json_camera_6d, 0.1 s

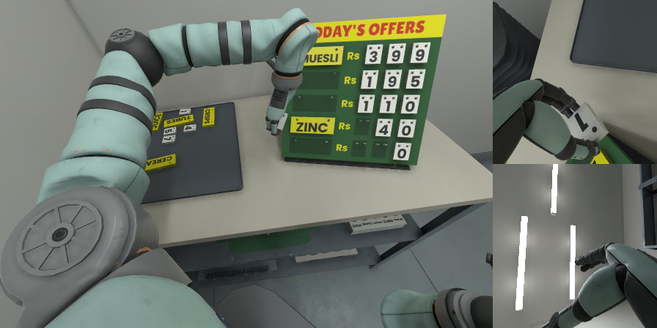R 238 85 118, -34 -85 -39, 68 6 -73, 81, tips 13 -10 103, 18 89 104, 3 90 105. L 88 -119 526, 28 17 95, 38 -92 5, 43, tips 13 -10 105, 17 -65 105, 3 -65 106. Base. Head 39 42. Camera 483, -10 -65 -75
{"right": {"position": [0.238, 0.085, 0.118], "rotation": [-0.644, 0.517, -0.563, 0.685, 0.062, -0.726], "gripper": 0.081, "thumb": [0.013, -0.010, 0.103], "index": [0.018, 0.089, 0.104], "middle": [0.003, 0.090, 0.105]}, "left": {"position": [0.088, -0.119, 0.526], "rotation": [-0.883, -0.343, 0.320, 0.379, -0.924, 0.054], "gripper": 0.043, "thumb": [0.013, -0.010, 0.105], "index": [0.017, -0.065, 0.105], "middle": [0.003, -0.065, 0.106]}, "base": [0.000, 0.000, 0.000], "head": [0.680, 0.733]}

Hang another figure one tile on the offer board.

{"right": {"position": [0.239, 0.085, 0.118], "rotation": [-0.644, 0.517, -0.564, 0.685, 0.062, -0.726], "gripper": 0.081, "thumb": [0.013, -0.010, 0.103], "index": [0.018, 0.089, 0.104], "middle": [0.003, 0.090, 0.105]}, "left": {"position": [0.150, -0.115, 0.510], "rotation": [-0.915, -0.282, 0.290, 0.298, -0.955, 0.011], "gripper": 0.028, "thumb": [0.014, -0.031, 0.101], "index": [0.017, -0.052, 0.103], "middle": [0.003, -0.058, 0.104]}, "base": [0.000, 0.000, 0.000], "head": [0.679, 0.733]}
